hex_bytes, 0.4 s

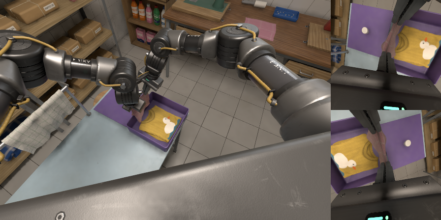R -101 607 458, -34 94 -4, -81 -27 53, 3. L -150 606 376, -11 93 35, 87 26 -42, 2. Base. Head -12 60. Camera 796, 0 87 50, 100 0 0

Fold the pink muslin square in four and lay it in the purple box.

7A574A95E7A78127F4F3C7A78B49568677A9824FFF800800800800800
